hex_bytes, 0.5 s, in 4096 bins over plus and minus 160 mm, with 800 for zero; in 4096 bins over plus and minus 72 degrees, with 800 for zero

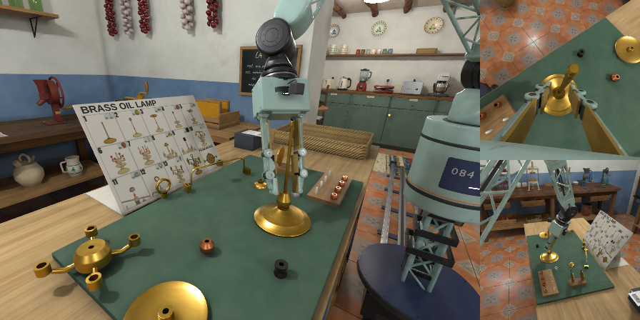R 114 241 494, 8 91 -41, -98 0 -20, 45. Camera 355, 1 35 94, 100 -3 0

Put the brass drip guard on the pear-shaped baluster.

AE5800318800800800BDD
